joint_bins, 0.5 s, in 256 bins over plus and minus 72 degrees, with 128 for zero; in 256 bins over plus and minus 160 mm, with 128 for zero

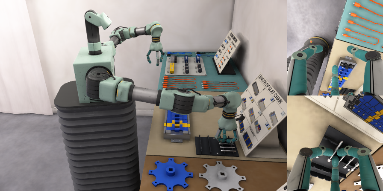R joints 83 23 -100 50 -114 90 -77, 643 -230 13, 0 0 -100, -22 -98 0, 11, tips 0 -14 132, 12 7 133, -12 7 132. L joints 110 79 -97 108 -127 126 19, 387 464 214, 0 0 -100, 83 56 0, 72, tips 0 44 146, 38 -22 147, -38 -22 146. Torso joints 396. Base. Camera 173 -1205 807, 6 89 -45, 100 -9 -4

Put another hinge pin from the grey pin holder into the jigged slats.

128 128 128 128 128 128 128 3 128 132 127 125 125 128 132 126 128 128 128 128 128 128 128 128 130 128 128 128 128 128 128 128 128 128 128 128 128 128
